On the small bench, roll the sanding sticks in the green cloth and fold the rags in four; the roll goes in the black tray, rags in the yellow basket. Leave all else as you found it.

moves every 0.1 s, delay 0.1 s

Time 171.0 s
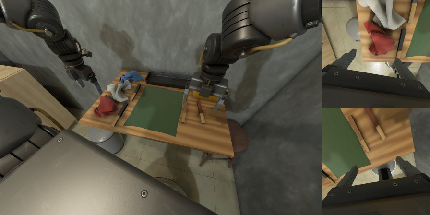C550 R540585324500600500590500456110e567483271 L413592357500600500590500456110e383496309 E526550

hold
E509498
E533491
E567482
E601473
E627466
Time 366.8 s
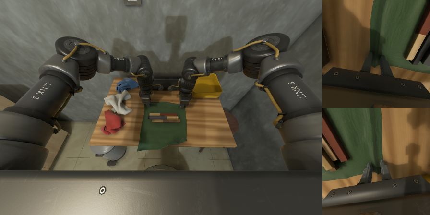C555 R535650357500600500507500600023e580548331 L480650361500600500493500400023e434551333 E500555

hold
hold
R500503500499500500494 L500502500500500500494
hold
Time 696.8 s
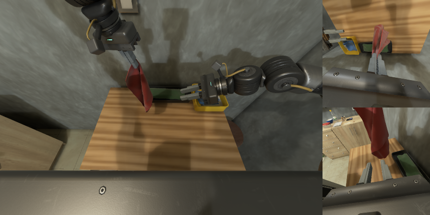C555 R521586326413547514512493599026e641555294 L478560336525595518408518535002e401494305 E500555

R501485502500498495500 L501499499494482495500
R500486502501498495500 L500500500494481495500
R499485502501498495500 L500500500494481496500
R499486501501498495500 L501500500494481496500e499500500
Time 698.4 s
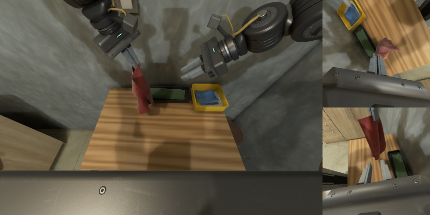C555 R519563330428568512503486599026e629528303 L479559336530594515432533434002e399498308 E500555

R495486502501500495500 L502500499494481496500e498500500
R494486502502501495500 L502500500494482496500
R494486502502501495500 L502499500493482496500
R495487502502501496500 L502499499493482495500
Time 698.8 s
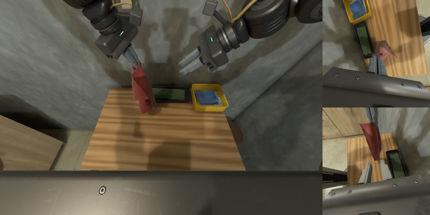C555 R517558330433573514503484599026e624520305 L480559336532594516453530417002e399499308 E500555

R495487502502501496500 L501500500493481495500
R495488502502501496500 L501500500494482496500
R495487502501501495500 L501499500495484497500
R496489502501500496500 L501499499495486497500
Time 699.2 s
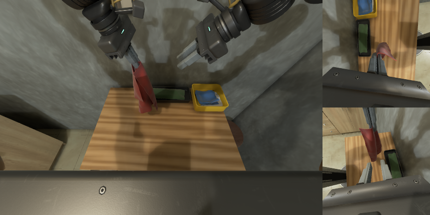C555 R515553331437576516503481598026e619513305 L481559336534593515477524406002e398500309 E500555

R496490501501500497500 L501500499495487497500
R497493501501500498500 L501500500496490498500
R497494501501501498500 L501500500497492498500
L501500500498495499500
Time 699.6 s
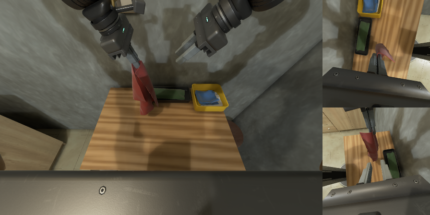C555 R514549332440578517502480598026e615508306 L481559336534593515493519402002e398501309 E500555

R499498501500500499500 L500500499499497499500
hold
hold
hold
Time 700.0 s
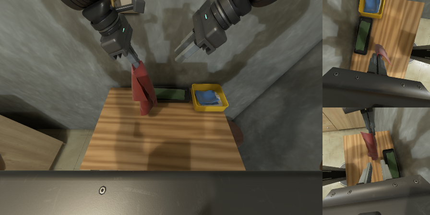C555 R513548332441579518502480598026e614507306 L481559336535592515498517402002e398501309 E500555

hold
hold
hold
hold
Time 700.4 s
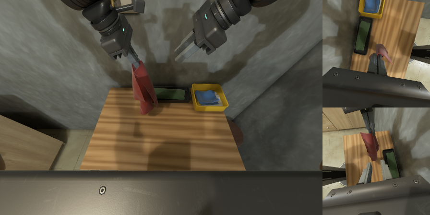C555 R513548332441579518502480598026e614507306 L481559336535592515497517402002e398501309 E500555

hold
hold
L500500500500499500500
hold
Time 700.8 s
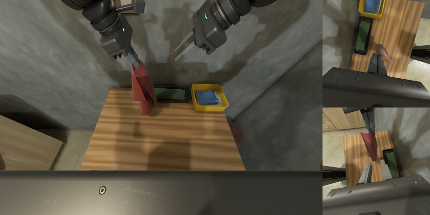C555 R513548332441579518502480598026e614507306 L481559336535592515497517402002e398501309 E500555

hold
hold
hold
hold
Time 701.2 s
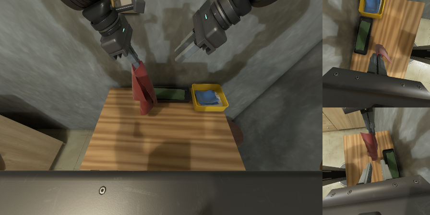C555 R513548332441579518502480598026e614507306 L481559336535592516498517402002e398501309 E500555

hold
hold
hold
hold
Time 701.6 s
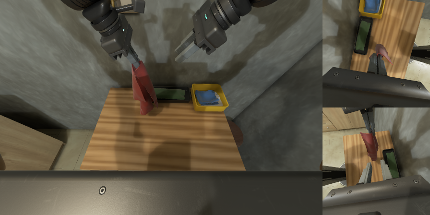C555 R513548332441579518502480598026e614507306 L481559336535592516498517402002e398501309 E500555

hold
hold
hold
hold
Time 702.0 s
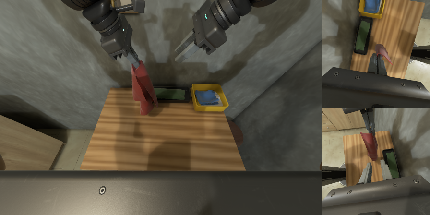C555 R513548332441579518502480598026e614507306 L481559336535592516498517402002e398501309 E500555

hold
hold
hold
hold
